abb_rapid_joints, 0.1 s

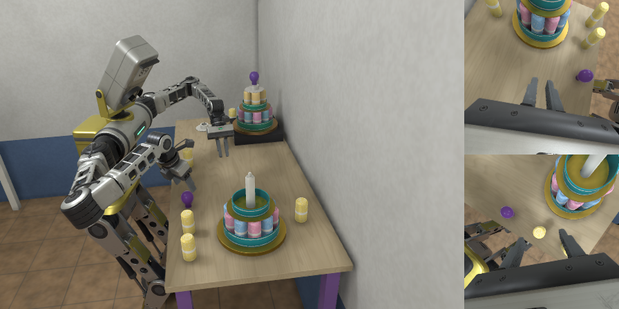R joints 97 74 -76 138 -76 81 8, 322 -190 1033, 20 31 -93, 84 -54 0, 68. L joints 97 64 -97 124 -80 52 -14, 404 130 976, 20 -55 -81, -94 -35 0, 18. Torso joints 390. Base. Camera 651 -1176 1707, -14 86 -48, 99 14 -5
T_ROB_R: MoveAbsJ [96.9,74.2,-76.0,138.0,-76.2,80.7,8.4], vmax, fine, tool0;
T_ROB_R: g_MoveTo 67.9;
T_ROB_L: MoveAbsJ [96.6,64.2,-97.2,123.5,-80.3,52.3,-13.5], vmax, fine, tool0;
T_ROB_L: g_MoveTo 17.5;
Set_torso [389.7];
Set_base [0.0,0.0,0.0];

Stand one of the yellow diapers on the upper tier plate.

T_ROB_R: MoveAbsJ [95.6,72.9,-81.2,138.1,-78.5,78.3,0.3], vmax, fine, tool0;
T_ROB_L: MoveAbsJ [96.5,64.2,-97.2,123.5,-80.3,52.2,-13.6], vmax, fine, tool0;
